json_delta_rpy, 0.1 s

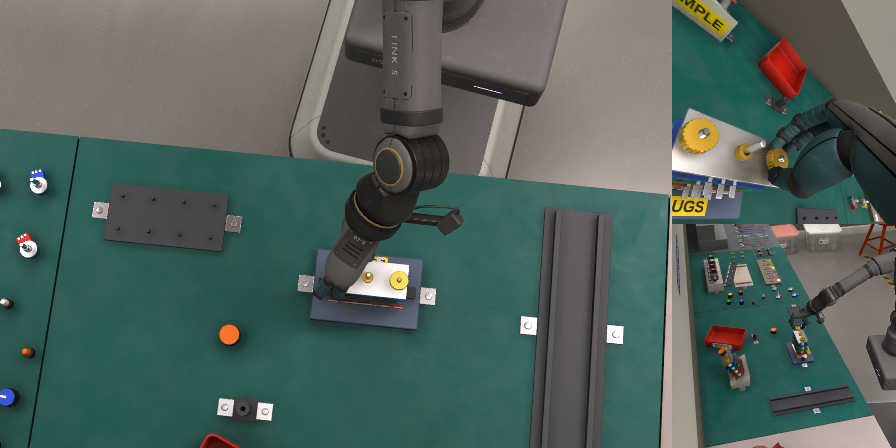R 511 -8 111, 0 -13 -99, 94 -33 4, 14, tips 7 29 103, 20 54 104, 4 58 105. Base. Camera 703 50 1344, -20 -6 -98, -27 96 -1

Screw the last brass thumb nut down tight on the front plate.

{"arm": {"position": {"x": 2.8, "y": 0.7, "z": 0.1}, "grip": 0.00, "thumb": {"thumb_x": -7.7, "thumb_y": -10.0, "thumb_z": 5.0}, "index": {"index_x": 1.0, "index_y": 8.1, "index_z": 3.0}, "middle": {"middle_x": 0.0, "middle_y": 7.0, "middle_z": 3.0}}}
